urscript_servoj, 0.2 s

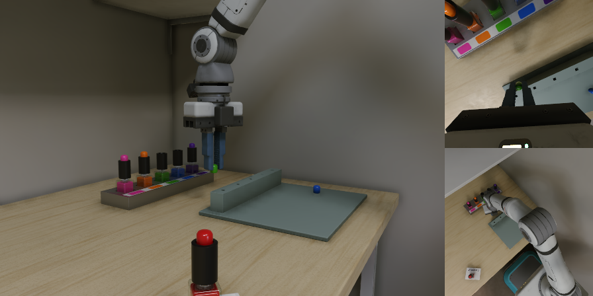R joints 5 44 96 0 40 19, 629 -49 86, -1 0 -100, -40 -91 0, 13. Torso joints 520. Camera 239 583 225, 50 -85 -14, -86 -51 1
servoj([0.0879, 0.7731, 1.6740, 0.0067, 0.7009, 0.3234])
rq_move(224)
set_torso([0.520])

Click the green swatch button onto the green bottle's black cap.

servoj([0.0972, 0.8539, 1.4614, 0.0055, 0.8279, 0.3153])
rq_move(254)
